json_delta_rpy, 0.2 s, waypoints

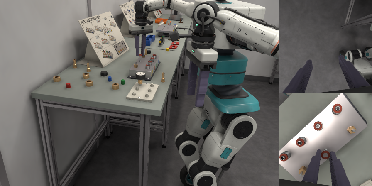R 363 -319 956, 0 0 -100, 95 30 0, 22. L 299 400 1029, 0 0 -100, 0 -100 0, 68. Base. Camera 595 1098 1390, -15 -89 -43, -99 15 2

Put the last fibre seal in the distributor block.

{"right": {"position": {"x": 0.7, "y": -0.5, "z": -3.1}, "rotation": {"roll": -0.2, "pitch": -0.1, "yaw": 0.0}, "grip": 0.14}, "left": {"position": {"x": 0.1, "y": 0.2, "z": -0.6}, "rotation": {"roll": 0.1, "pitch": 0.0, "yaw": 0.0}}, "base": {"forward": 0.1, "left": 0.0, "turn_left": 0.0}}
